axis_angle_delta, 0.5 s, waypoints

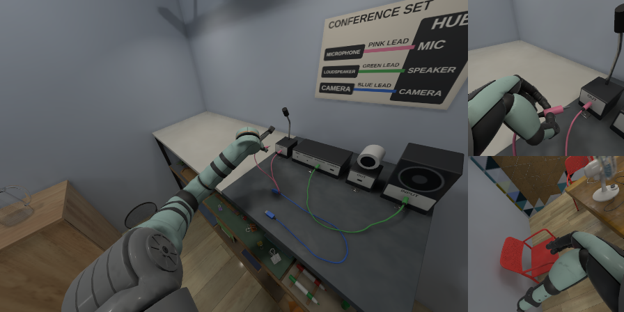R 149 -401 454, 91 -30 -29, -39 -83 -39, 81, tips 13 -10 103, 18 89 104, 3 90 105. L 595 452 128, 62 -17 -76, -26 -97 0, 2, tips 15 -26 91, 16 -44 92, 5 -37 53. Base. Head 49 27. Camera 160 71 501, 48 67 -56, 74 -65 -15

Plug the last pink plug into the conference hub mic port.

right position: 0.0 0.0 0.0; rotation: 0.28 0.96 -0.08 0.4
left position: 1.3 4.2 -0.5; rotation: 0.07 0.04 1.00 9.3; gripper: 0.0; thumb: 0.1 -1.5 -0.7; index: 0.3 1.4 -1.0; middle: 0.0 0.0 0.0
base: 0.0 0.1 0.0
head: -0.1 0.0
